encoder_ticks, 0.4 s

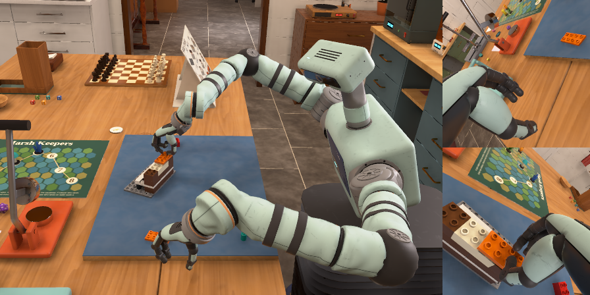R joints 129 50 -102 89 103 -85 120, 670 -107 103, 0 7 -100, 91 -41 -3, 4, tips 15 26 91, 15 50 92, 5 37 62. L joints 85 100 -51 91 131 -76 11, 592 413 168, 0 0 -100, -90 43 0, 39, tips 12 -14 104, 20 -64 105, 6 -65 105. Torso joints 94. Base. Camera 535 1021 775, -3 -87 -50, -100 2 3
3517,2620,893,3056,3216,1076,3410,4,15,26,91,15,50,92,5,37,62,3018,3186,1469,3079,3535,1182,2176,39,12,-14,104,20,-64,105,6,-65,105,94,0,0,2048

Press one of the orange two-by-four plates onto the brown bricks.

3526,2597,876,3047,3224,1042,3422,2,15,27,91,15,48,92,5,37,63,3018,3185,1469,3079,3535,1182,2176,39,12,-14,104,20,-64,105,6,-65,105,94,0,0,2048
